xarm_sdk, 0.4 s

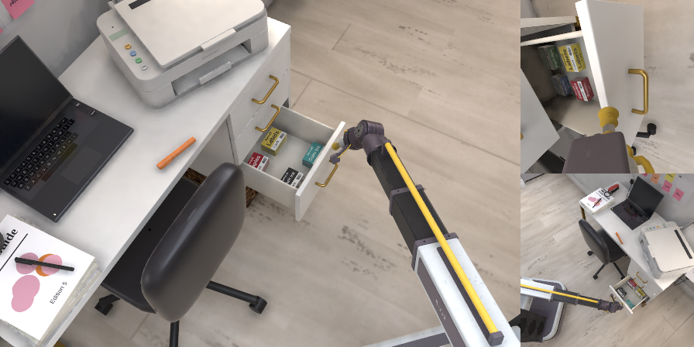R 93 -818 425, 34 -41 -85, -65 55 -53, 40. Camera 456 23 1852, -7 -49 -87, -97 24 -6
arm.set_servo_cartesian([93.2, -818.1, 425.0, -148.1, -4.3, -133.0])
arm.set_gripper_position(850)

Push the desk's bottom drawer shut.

arm.set_servo_cartesian([99.2, -795.9, 370.4, -133.9, -9.3, -125.9])
